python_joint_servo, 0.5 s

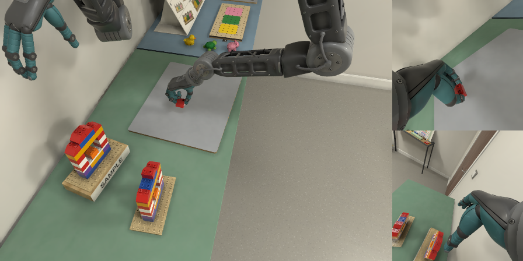R joints 5 -7 -31 142 -24 -115 14, 379 -85 475, 0 0 -100, 100 0 0, 96, tips 15 -12 123, 21 106 124, 4 106 125, -13 107 122. L joints -11 34 -83 105 -15 -34 11, 13 -24 74, 1 0 -100, -18 98 0, 25, tips 15 -26 124, 23 -66 125, 6 -66 125, -10 -42 59. Torso joints 624. Base. Camera 653 391 800, -56 -31 -77, -47 88 0
right.servo_j([0.088, -0.122, -0.547, 2.479, -0.412, -2.003, 0.246])
right.gripper.move(0.096)
right.move_thumb(0.015, -0.012, 0.123)
right.move_index(0.021, 0.106, 0.124)
right.move_middle(0.004, 0.106, 0.125)
right.move_ring(-0.013, 0.107, 0.122)
left.servo_j([-0.188, 0.586, -1.443, 1.832, -0.255, -0.592, 0.196])
left.gripper.move(0.025)
left.move_thumb(0.015, -0.026, 0.124)
left.move_index(0.023, -0.066, 0.125)
left.move_middle(0.006, -0.066, 0.125)
left.move_ring(-0.010, -0.042, 0.059)
torso.move(0.624)
base.move(0.000, 0.000, 0.000)

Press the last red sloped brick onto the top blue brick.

right.servo_j([0.087, -0.122, -0.547, 2.479, -0.412, -2.002, 0.247])
left.servo_j([0.071, 0.733, -1.437, 2.029, 0.082, -0.666, 0.123])
left.gripper.move(0.010)
left.move_thumb(0.019, -0.065, 0.106)
left.move_index(0.020, -0.044, 0.117)
left.move_middle(0.005, -0.048, 0.116)
left.move_ring(-0.010, -0.043, 0.056)
